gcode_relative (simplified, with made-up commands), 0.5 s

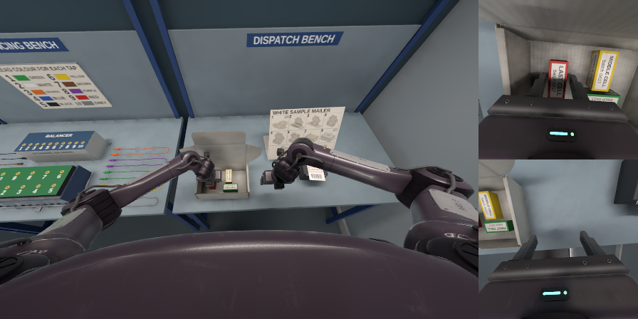R 409 -162 135, 22 0 -98, 1 -100 0, 87. L 472 122 32, 21 0 -98, -1 -100 0, 47. Base. Camera 125 -3 790, 53 -2 -85, -3 -100 0

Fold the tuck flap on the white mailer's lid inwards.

T1 G91 G1 X5.2 Y54.0 Z47.3 A0.0 B-5.0 C17.5 S16.7
T2 G91 G1 X-8.7 Y17.3 Z89.2 A-2.1 B-1.8 C-5.4 S33.7
